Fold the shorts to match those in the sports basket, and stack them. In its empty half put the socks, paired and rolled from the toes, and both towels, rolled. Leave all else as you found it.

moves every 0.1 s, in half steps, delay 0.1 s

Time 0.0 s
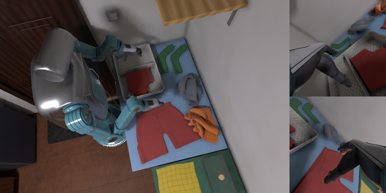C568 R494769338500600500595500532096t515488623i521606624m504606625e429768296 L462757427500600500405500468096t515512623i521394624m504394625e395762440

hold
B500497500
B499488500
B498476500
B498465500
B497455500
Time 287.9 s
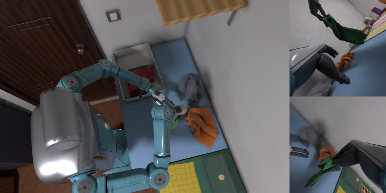C568 R530736316500600499595500532000t515538626i520553626m504551626e499714240 L519790348552577462438564546090t515506624i521401626m504401625e418740396

hold
hold
hold
hold
hold
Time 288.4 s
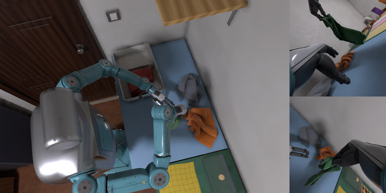C568 R530736316500600499595500532000t515538626i520553626m504551626e499714240 L519790348552577462438564546090t515506624i521401626m504401625e418740396

hold
hold
hold
hold
hold
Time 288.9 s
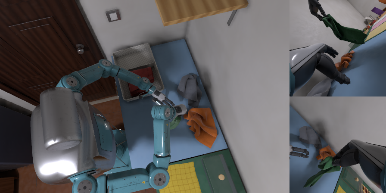C568 R530736316500600499595500532000t515538626i520553626m504551626e499714240 L519790348552577462438564546090t515506624i521401626m504401625e418740396

hold
hold
hold
hold
hold
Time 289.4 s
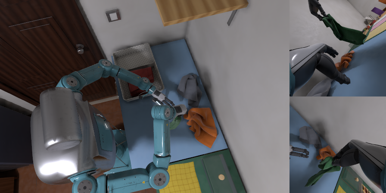C568 R530736316500600499595500532000t515538626i520553626m504551626e499714240 L519790348552577462438564546090t515506624i521401626m504401625e418740396

hold
hold
hold
hold
hold
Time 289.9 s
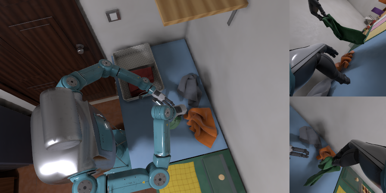C568 R530736316500600499595500532000t515538626i520553626m504551626e499714240 L519790348552577462438564546090t515506624i521401626m504401625e418740396

hold
hold
hold
hold
hold
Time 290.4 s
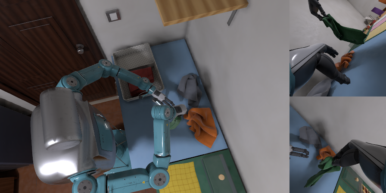C568 R530736316500600499595500532000t515538626i520553626m504551626e499714240 L519790348552577462438564546090t515506624i521401626m504401625e418740396

hold
hold
hold
hold
hold
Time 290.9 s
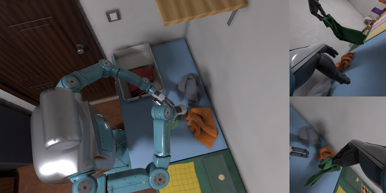C568 R530736316500600499595500532000t515538626i520553626m504551626e499714240 L519790348552577462438564546090t515506624i521401626m504401625e418740396

hold
hold
hold
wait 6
R491500501500494500500
R480500502500486500500
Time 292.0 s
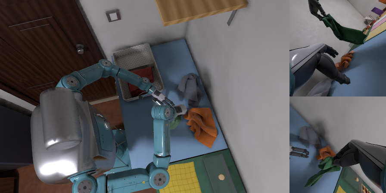C568 R529736316500600499595500532000t515538626i520553626m504551626e499714240 L519790348552577462438564546090t515506624i521401626m504401625e418740396

R470500503502480501500
R461502502502474501500
R455502502500472500500
R451504503500470500500
R451504503500470500500
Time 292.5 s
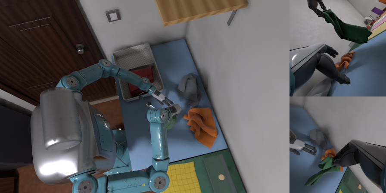C568 R520737317500600500586500551000t516538626i520553626m504551626e499716236 L519790348552577462438564546090t515506624i521401626m504401625e418740396

R451504501499470502500
R449506501499472502500
R449506501500472500500e499506483
R448506500500470500500
R448506498500470500500
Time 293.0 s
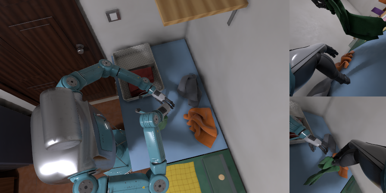C568 R507738317501600500569499572000t516539626i520553626m504551626e499719232 L519790348552577462438564546090t515506624i521401626m504401625e418740396

R446508497501472503500
R446508497501472503500
R440508496499472502500
R434510496500472500500
R426514495500474500500
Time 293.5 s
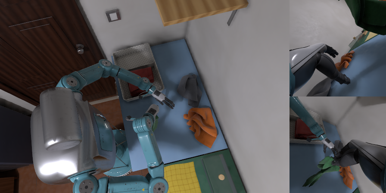C568 R493740316500600500550500587000t516539626i520554627m504550626e498721230 L519790348552577462438564546090t515506624i521401626m504401625e418740396

R423518492500474500500
R427522493499474502500
R435524494499474502500
R451526495499474502500
R468530496500476500500
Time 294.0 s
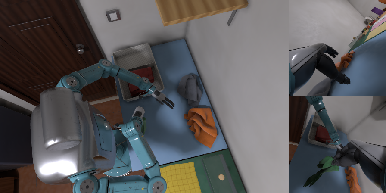C568 R474745315500600501528500596000t517539626i520554627m504550625e496726230 L519790348552577462438564546090t515506624i521401626m504401625e418740396

R495542496500484500500
R515552499
R532556500500502500500
R538556500500508500500
R544552500500514500500
